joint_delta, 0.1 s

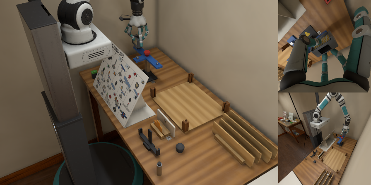R joints -30 40 111 2 29 29, 481 246 223, -1 1 -100, 100 -2 -1, 40, tips 0 -28 146, 102 -33 138, 16 22 146, -16 23 146, -102 -33 138. Torso joints 876. Base. Camera -225 -1072 1024, 36 68 -64, 87 -49 -4

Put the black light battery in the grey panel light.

R489446540495479490487t500510496i507497495m495492497r505493497l493498495 B500500500
